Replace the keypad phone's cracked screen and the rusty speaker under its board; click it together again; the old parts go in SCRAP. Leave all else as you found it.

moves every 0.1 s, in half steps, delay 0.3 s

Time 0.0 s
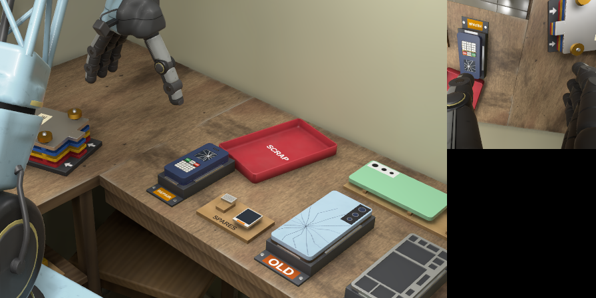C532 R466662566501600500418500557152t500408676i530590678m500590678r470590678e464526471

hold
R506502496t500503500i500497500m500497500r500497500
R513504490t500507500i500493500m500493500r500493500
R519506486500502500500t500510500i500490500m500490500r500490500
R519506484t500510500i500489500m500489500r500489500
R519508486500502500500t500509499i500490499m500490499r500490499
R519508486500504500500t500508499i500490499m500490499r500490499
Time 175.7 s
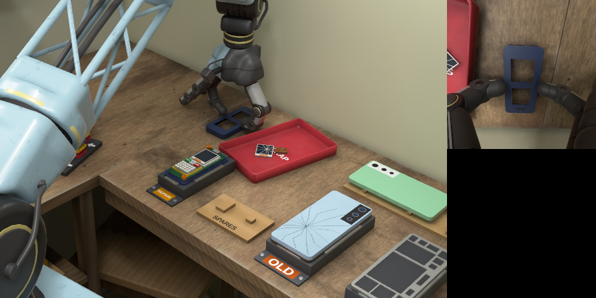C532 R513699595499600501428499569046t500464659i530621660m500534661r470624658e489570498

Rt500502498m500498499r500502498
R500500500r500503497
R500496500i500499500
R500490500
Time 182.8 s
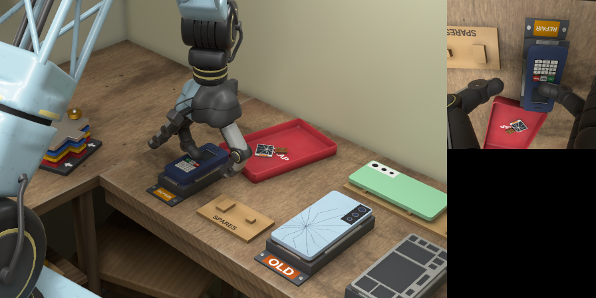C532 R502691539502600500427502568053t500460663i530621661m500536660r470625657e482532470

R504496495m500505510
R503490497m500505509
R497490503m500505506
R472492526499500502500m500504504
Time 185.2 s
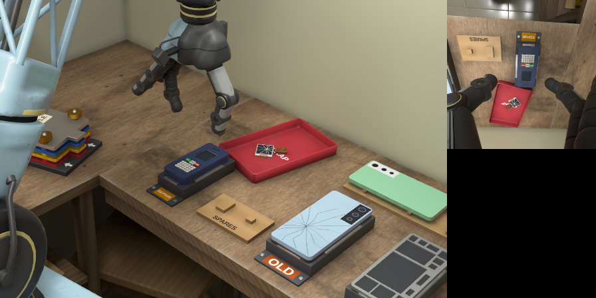C532 R496662538499600501427499568080t500447676i530621661m500550678r470625657e474517452

hold
hold
hold
hold
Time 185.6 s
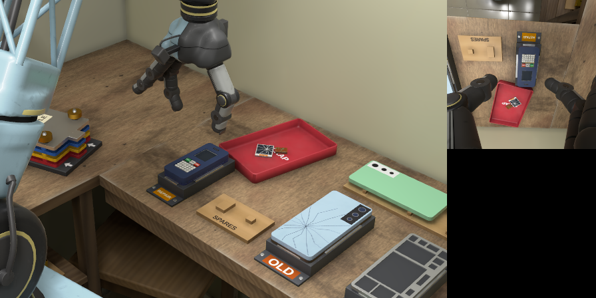C532 R496662538499600500427499568080t500447676i530621661m500550678r470625657e474517452

hold
hold
hold
hold
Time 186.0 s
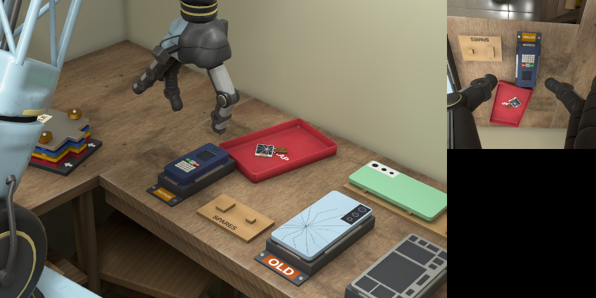C532 R496662538499600500427499568080t500447676i530621661m500550678r470625657e474517452

hold
hold
hold
hold
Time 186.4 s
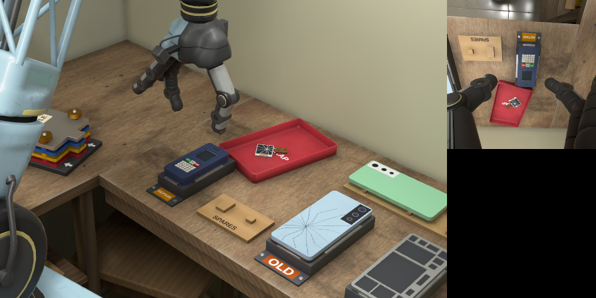C532 R496662538499600500427499568080t500447676i530621661m500550678r470625657e474517452

done
